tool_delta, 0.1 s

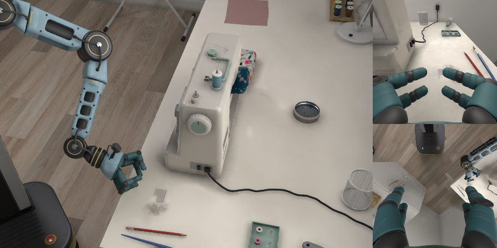R -496 549 691, 0 100 0, 86 0 52, 112, tips 19 -66 131, 19 66 131, -19 66 131, -19 -66 131. L -145 1016 814, 89 39 -22, -24 0 -97, 23, tips 19 19 109, 19 -20 109, -19 -20 109, -19 20 109. Camera 1073, -1 70 72, 100 2 0

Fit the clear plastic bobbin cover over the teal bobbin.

R500500500500500500500 L494499530500506500494t500498499i500503499m500503499r500497499
